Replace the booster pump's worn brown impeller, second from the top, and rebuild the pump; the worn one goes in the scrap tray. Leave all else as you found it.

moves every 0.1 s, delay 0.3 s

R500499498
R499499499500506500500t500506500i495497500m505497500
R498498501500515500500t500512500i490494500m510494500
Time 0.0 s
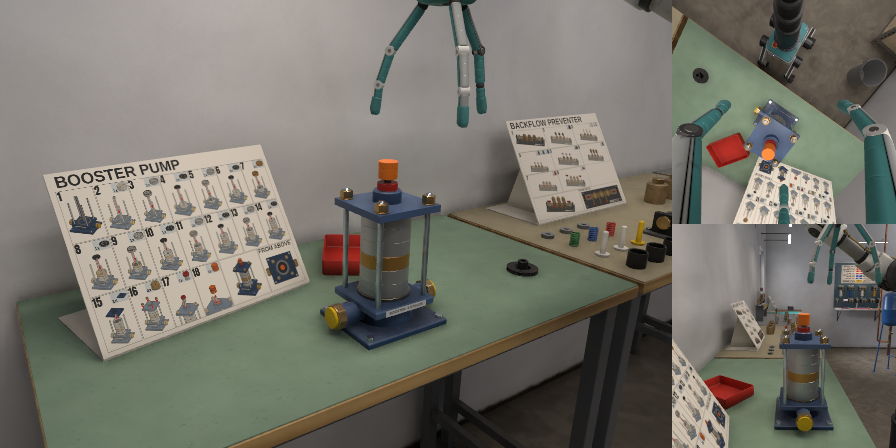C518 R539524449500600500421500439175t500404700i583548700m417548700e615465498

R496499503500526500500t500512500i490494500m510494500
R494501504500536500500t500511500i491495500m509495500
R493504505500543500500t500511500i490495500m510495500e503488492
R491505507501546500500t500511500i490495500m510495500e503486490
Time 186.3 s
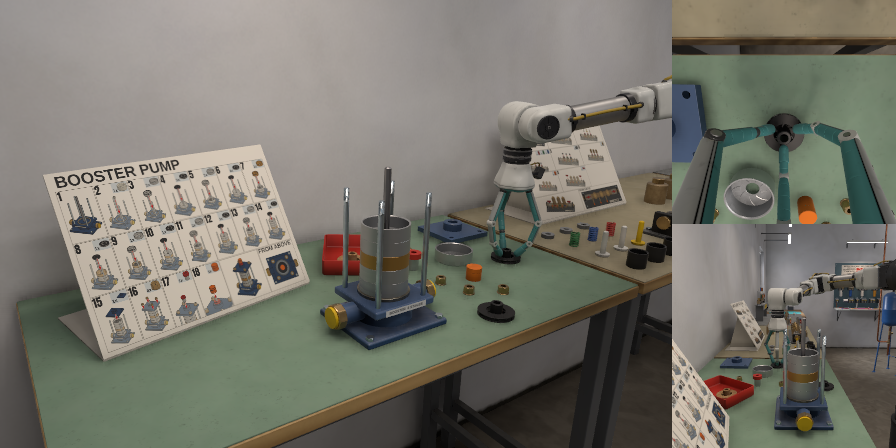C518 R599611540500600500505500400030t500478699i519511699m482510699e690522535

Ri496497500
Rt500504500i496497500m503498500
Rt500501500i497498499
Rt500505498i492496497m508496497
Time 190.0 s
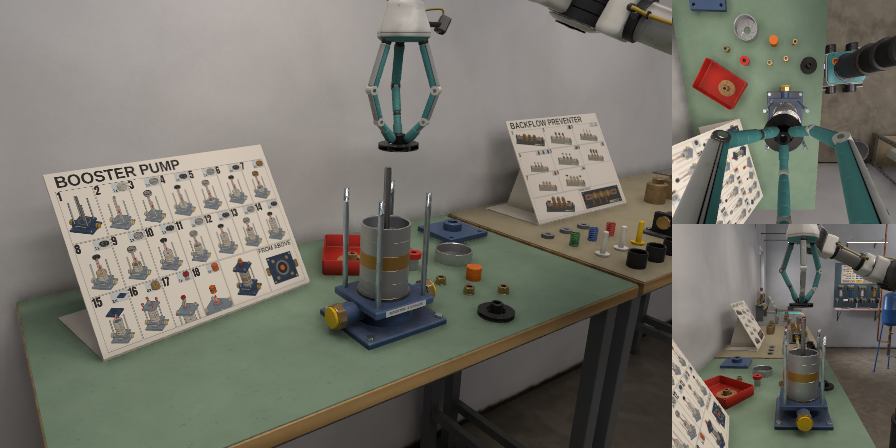C518 R526536470500600500505500400016t500486699i512507699m486507699e609481504

hold
hold
hold
hold
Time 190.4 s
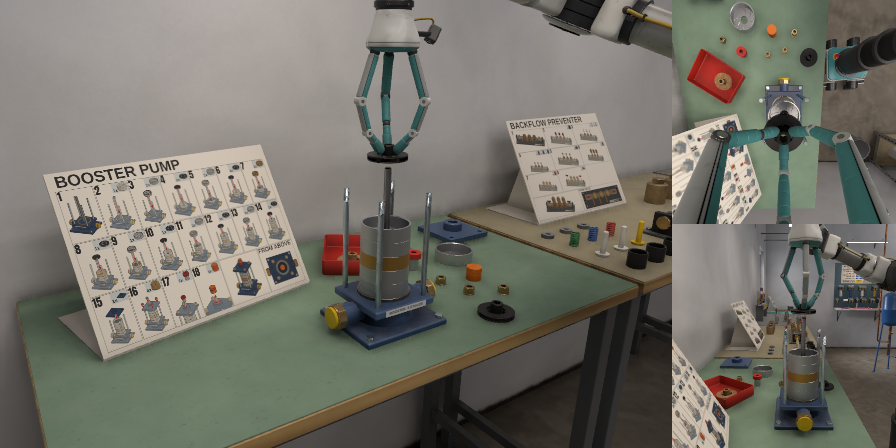C518 R523540466500600500505500400017t500485699i512507699m486508699e606482501

R501501499i493496497m507497498
R502505498
R503508499
R502509498
R501509499
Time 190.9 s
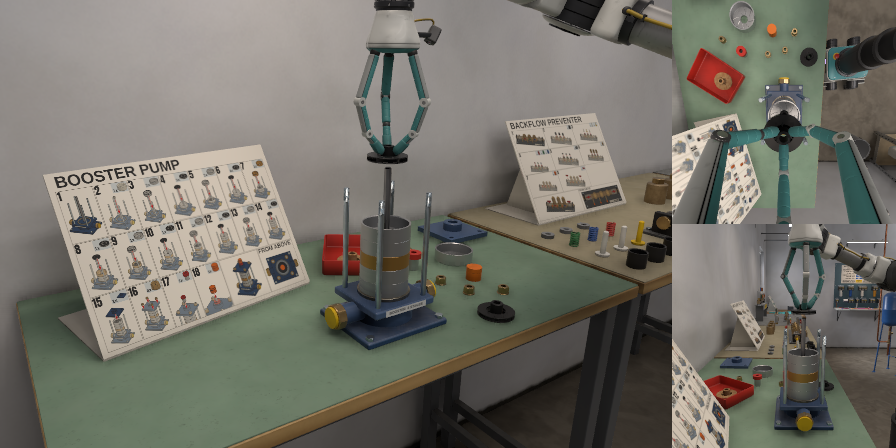C518 R523540466500600500505500400017t500485699i512508699m486508699e606482502

R500509498
R500511498
R500515498
R500520499
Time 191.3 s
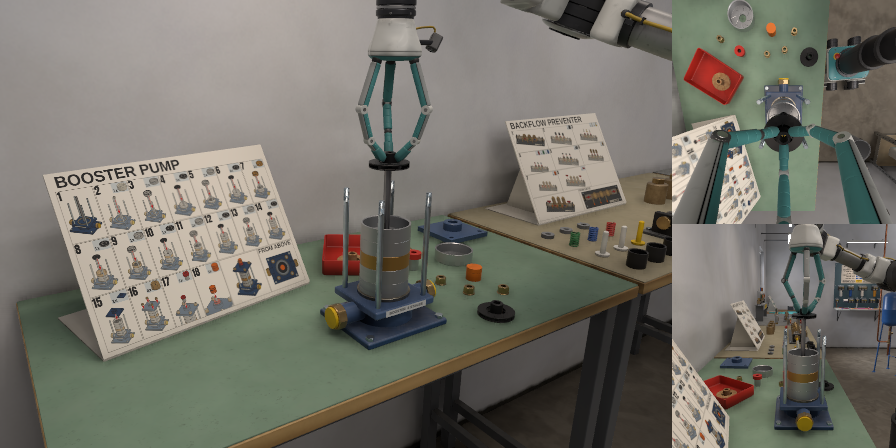C518 R523543466500600500505500400017t500485699i512507699m486508699e607484503

R500525499
R500529499
R501533498
R500535499
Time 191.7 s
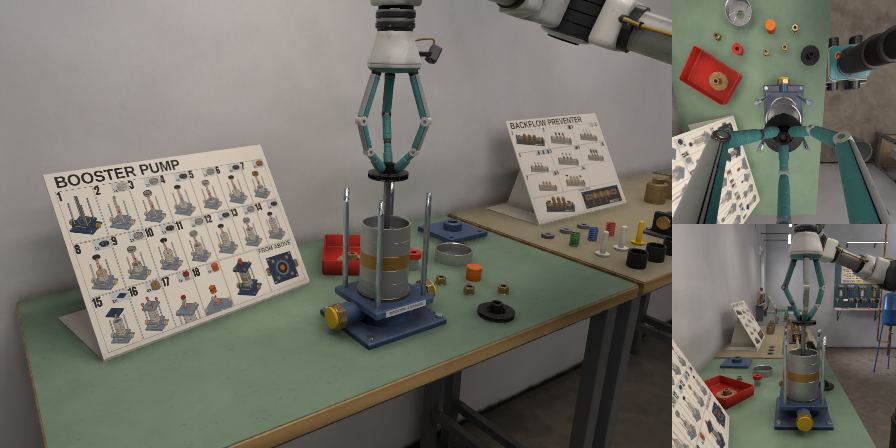C518 R523548466500600500505500400017t500485699i512507699m486508699e607487504

R500534499
R500530499
R501525498
R500519498
